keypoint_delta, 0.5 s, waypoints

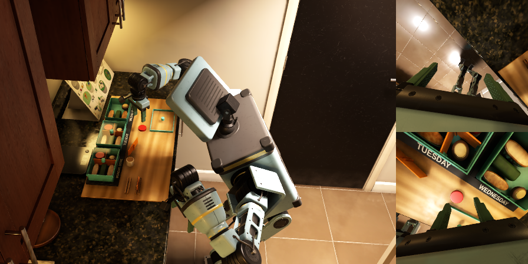R -209 1363 1589, 0 100 1, -68 -1 73, 54. L 17 1238 906, 0 100 0, -50 0 86, 110. Base. Camera 1446, 4 67 74, 100 -6 0

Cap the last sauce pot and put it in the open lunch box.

R509521486502500500501501499 L500500500 B500500500
